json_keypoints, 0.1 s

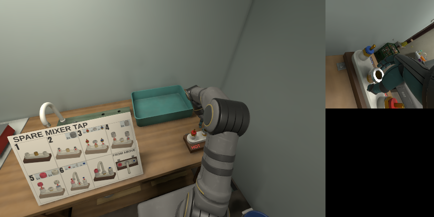R 379 -218 85, 0 1 -100, -89 -47 -1, 54, tips 13 6 104, 20 73 105, 5 73 105. Base. Camera 19 133 655, 70 -22 -68, -30 -95 0
{"arm": {"points": [378.9, -219.6, 205.4, 411.5, -201.0, 85.6, 346.3, -235.3, 85.2], "thumb": [13.1, 6.5, 104.3], "index": [20.1, 72.6, 105.4], "middle": [5.3, 72.7, 105.3]}, "base": [0.0, 0.0, 0.000]}

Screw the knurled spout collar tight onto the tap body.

{"arm": {"points": [379.5, -219.0, 206.2, 395.7, -185.5, 86.3, 361.6, -250.3, 86.0], "thumb": [13.2, 6.2, 104.3], "index": [20.1, 71.7, 105.4], "middle": [5.9, 73.2, 105.5]}}
